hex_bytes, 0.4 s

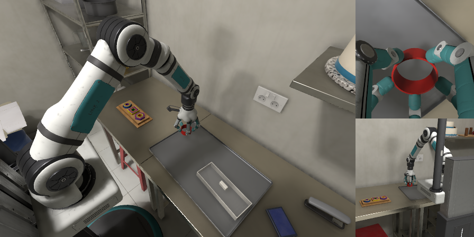R 66 692 651, 0 100 0, 92 0 39, 57, tips 0 -36 146, 34 -11 146, 21 30 146, -21 30 146, -34 -11 146. Base. Camera 1595, 2 69 72, 100 -3 0

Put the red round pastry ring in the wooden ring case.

BC65A572C7F37FF7E5BC7800800800800800800800800800800800800800800800800800800
